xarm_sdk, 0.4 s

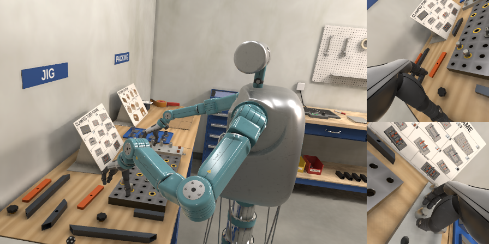R 622 -386 56, 0 1 -100, 98 18 0, 34, tips 15 22 124, 24 71 126, 7 71 125. L 462 300 168, 0 0 -100, -94 34 0, 96, tips 15 12 123, 21 -106 124, 4 -106 125. Base. Camera 11 1108 733, 25 -92 -30, -95 -29 10
right.set_servo_cartesian([622.4, -385.9, 56.2, -179.9, -0.4, 100.2])
right.set_gripper_position(302)
right.move_thumb(14.9, 22.1, 124.4)
right.move_index(24.2, 71.4, 125.9)
right.move_middle(6.7, 71.2, 125.3)
left.set_servo_cartesian([461.9, 300.4, 167.7, -179.9, 0.1, -109.9])
left.set_gripper_position(850)
left.move_thumb(15.2, 12.0, 123.1)
left.move_index(21.2, -105.6, 124.2)
left.move_middle(4.1, -106.2, 125.3)
base.move(0.0, 0.0, 0.0)

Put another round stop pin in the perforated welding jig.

right.set_servo_cartesian([622.4, -386.0, 46.2, -179.9, -0.1, 100.2])
right.set_gripper_position(305)
right.move_thumb(15.1, 21.4, 124.4)
right.move_index(24.1, 72.1, 125.9)
right.move_middle(6.8, 71.3, 125.2)
left.set_servo_cartesian([462.1, 300.5, 167.6, -179.9, 0.1, -109.9])
base.move(0.0, -0.1, 0.0)
